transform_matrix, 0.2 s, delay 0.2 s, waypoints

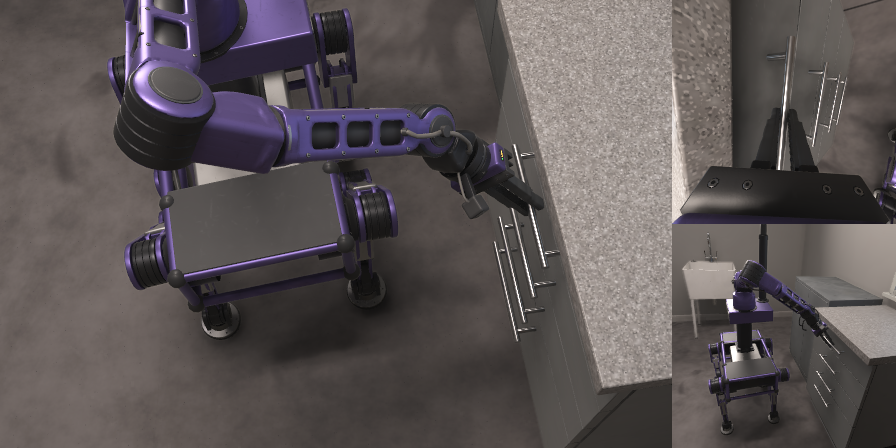R 388 428 761, 23 60 -76, -4 -78 -63, 12. Camera 870 159 1921, -41 -1 -91, 18 98 -9
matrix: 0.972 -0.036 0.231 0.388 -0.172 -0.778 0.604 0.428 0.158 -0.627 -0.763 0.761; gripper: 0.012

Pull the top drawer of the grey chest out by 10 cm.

matrix: 0.972 -0.032 0.231 0.388 -0.170 -0.775 0.609 0.430 0.160 -0.631 -0.759 0.763; gripper: 0.000
